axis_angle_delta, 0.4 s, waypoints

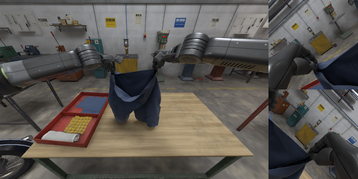R 560 -122 1330, 49 9 -87, 81 32 49, 0, tips 13 47 123, 22 50 126, 3 50 127, -13 47 122, -28 49 109. L 598 123 1302, 50 -5 -87, -86 7 -50, 0, tips 15 -45 125, 20 -59 126, 2 -49 125, -13 -47 121, -28 -49 109. Base. Camera 83 -1 1496, 84 -1 -54, -1 -100 0

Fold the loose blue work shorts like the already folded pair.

right position: 0.0 0.0 0.1; rotation: 0.61 -0.08 -0.79 0.1; thumb: 0.8 3.7 -2.3; index: -0.4 -2.5 -1.3; middle: 0.3 -1.5 -0.9; ring: 0.0 0.1 0.0; little: 0.0 0.0 0.0
left position: -0.1 0.1 0.0; thumb: 0.5 -4.2 -2.5; index: 0.0 2.6 -1.2; middle: 0.4 1.2 -0.7; little: 0.0 -0.1 0.0
base: 0.0 0.0 0.0
